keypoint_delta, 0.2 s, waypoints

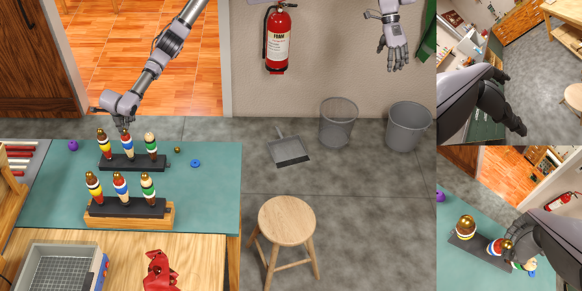R -446 1259 1269, -2 98 -20, 10 20 98, 20, tips 13 28 124, 22 63 125, 5 64 125, -12 43 56, -28 40 51. L 595 1048 1390, 0 100 0, -19 0 98, 96, tips 15 12 123, 26 -105 124, 5 -106 125, -16 -106 122, -40 -102 103. Base. Camera 1482, -3 73 68, 100 5 0

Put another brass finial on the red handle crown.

R498500499504503514500497486t502507498i500497499m500495498r500500500l500500500 L499500500500500500500500500 B500500500
